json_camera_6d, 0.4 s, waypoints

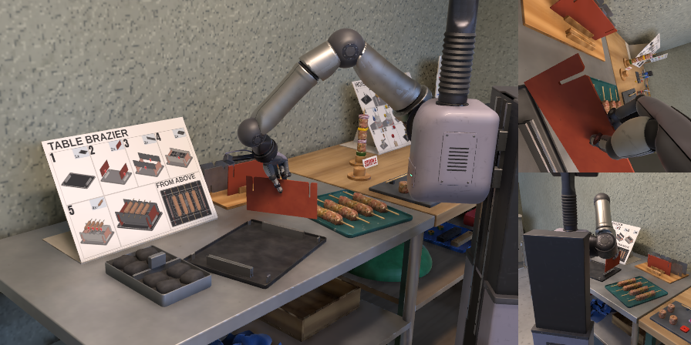R 55 41 1598, 28 93 22, 36 -32 88, 0, tips 12 35 104, 19 44 106, 5 44 105, -9 36 47. Base. Camera 641, 2 -95 -30
{"arm": {"position": [0.055, 0.041, 1.598], "rotation": [-0.891, 0.169, 0.421, 0.355, -0.316, 0.880], "gripper": 0.000, "thumb": [0.012, 0.035, 0.104], "index": [0.019, 0.044, 0.106], "middle": [0.005, 0.044, 0.105], "ring": [-0.009, 0.036, 0.047]}, "base": [0.000, 0.000, 0.000]}

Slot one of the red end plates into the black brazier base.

{"arm": {"position": [0.059, 0.059, 1.577], "rotation": [-0.849, 0.147, 0.507, 0.448, -0.306, 0.840], "gripper": 0.000, "thumb": [0.015, 0.065, 0.087], "index": [0.016, 0.027, 0.096], "middle": [0.004, 0.028, 0.095], "ring": [-0.009, 0.037, 0.047]}, "base": [0.000, 0.000, 0.000]}
